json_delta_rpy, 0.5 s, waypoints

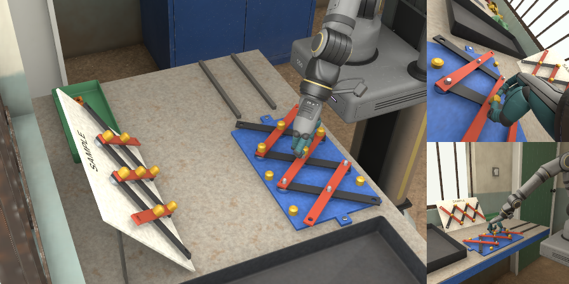R 384 318 40, 0 0 -100, 82 57 0, 6, tips 14 25 90, 15 50 91, 6 38 53. Base. Camera 907 1035 830, -31 -68 -66, -92 40 2

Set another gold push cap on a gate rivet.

{"arm": {"position": {"x": 0.7, "y": 0.8, "z": -7.5}, "grip": 0.00, "thumb": {"thumb_x": 1.7, "thumb_y": 11.0, "thumb_z": -5.2}, "index": {"index_x": 2.3, "index_y": -9.7, "index_z": -4.7}, "middle": {"middle_x": 0.0, "middle_y": 0.0, "middle_z": -0.1}}, "base": {"forward": 0.0, "left": 0.1, "turn_left": 0.0}}
